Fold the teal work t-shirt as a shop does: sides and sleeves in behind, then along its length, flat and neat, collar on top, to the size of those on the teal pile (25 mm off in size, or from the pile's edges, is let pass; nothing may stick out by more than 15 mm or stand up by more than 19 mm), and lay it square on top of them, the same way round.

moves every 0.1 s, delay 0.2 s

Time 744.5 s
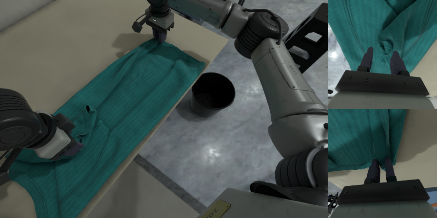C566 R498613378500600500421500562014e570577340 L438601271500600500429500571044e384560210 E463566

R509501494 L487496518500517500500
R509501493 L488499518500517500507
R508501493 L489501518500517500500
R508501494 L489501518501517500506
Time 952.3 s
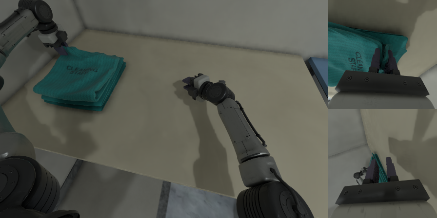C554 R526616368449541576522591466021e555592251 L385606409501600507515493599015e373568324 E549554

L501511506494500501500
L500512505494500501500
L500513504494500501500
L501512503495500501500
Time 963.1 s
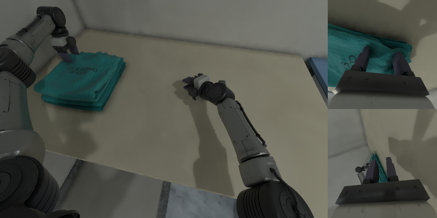C554 R526616368449541576522591466021e555592251 L386616412499599489514511598061e388572336 E549554

hold
hold
hold
hold
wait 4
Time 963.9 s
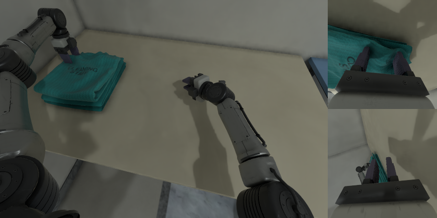C554 R526616368449540576522591466021e555592251 L386617413499599490514510598061e388572336 E549554

hold
L501502499500500500503
hold
L500501500500501500505
hold
L501502501500500500503
hold
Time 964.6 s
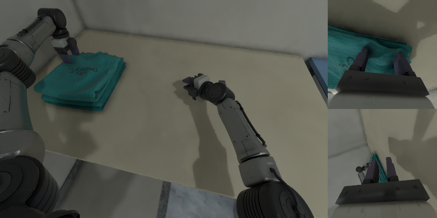C554 R526616368449540576522591466021e555592251 L386617413499600490515510598065e388572335 E549554

L501502501501500500503
L501502502
hold
L501501502501500500500
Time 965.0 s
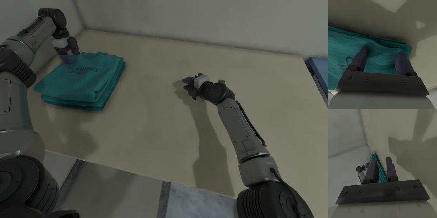C554 R526616368449540576522591466021e555592251 L386618413499600491515509598070e388572335 E549554

hold
hold
hold
L501500500
L501498500
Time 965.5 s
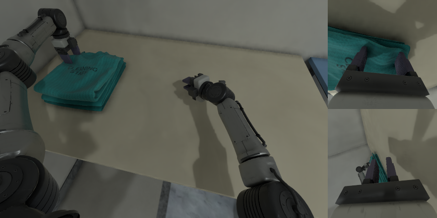C554 R526616368449541576522591466021e555592251 L386618414499600492515508599070e388572336 E549554

L500495500
L500493500
L500491501501500500500
L501490501501500500490
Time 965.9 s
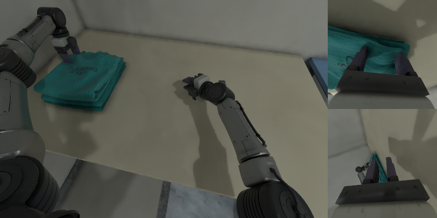C554 R526616368449541576522591466021e555592251 L386616414499600492515508599071e388572336 E549554

L500489500501500500490
L500489500502500500475
L499488501503500500500
L499488501503500500460
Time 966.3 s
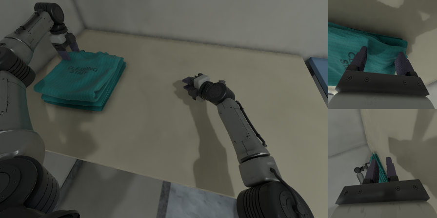C554 R526616368449541576522591466021e555592251 L386612414499600494515506599070e388571335 E549554

L500490502503500499463
L500494502503500499460
L500500503502500500464
L500506503501500500472
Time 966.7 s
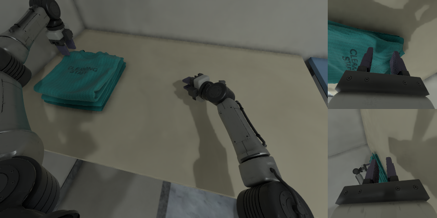C554 R526616368449541576522591466021e555592251 L386608415500600498515502599040e386570334 E549554

L501510502
L501512501
L500511501
L500510501
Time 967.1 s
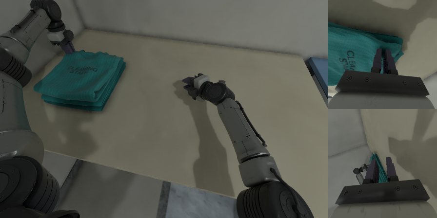C554 R526616368449541576522591466021e555592251 L386610416500600500515500599006e386571334 E549554

L500509501
L500509501
L500507501
L500505501
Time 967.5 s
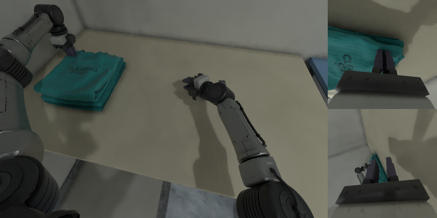C554 R526616368449541576522591466021e555592251 L386614416500600500515500599006e386571334 E549554

hold
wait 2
L500501499
L500503499
L500505500
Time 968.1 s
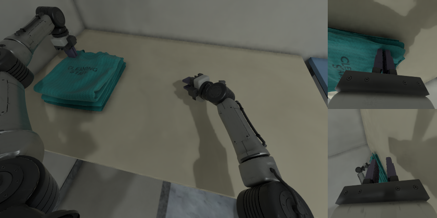C554 R526616368449541576522591466021e555592251 L386616416500600500515500599006e387572335 E549554

L500506500
L501506500
L500506499
hold
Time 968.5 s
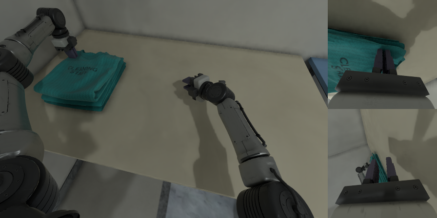C554 R526616368449540576522591466021e555592251 L386617416500600500515500599006e387572335 E549554

hold
hold
hold
L501502499
L501499499
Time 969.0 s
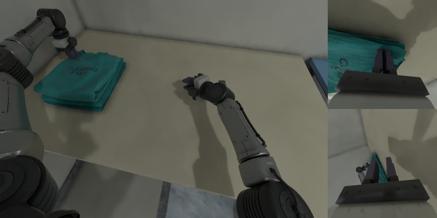C554 R526616368449540576522591466021e555593251 L386618416500600500515500599006e387572334 E549554

L501495499
L501490499
L501486499
L502484499
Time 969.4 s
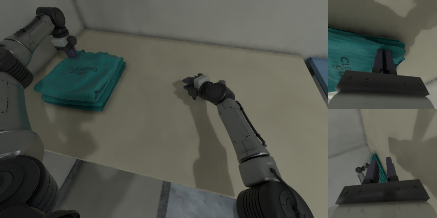C554 R526616368449541576522591466021e555592251 L386616416500600500515500599006e387572335 E549554

L504484499
L506485498
L508487498
L508489498
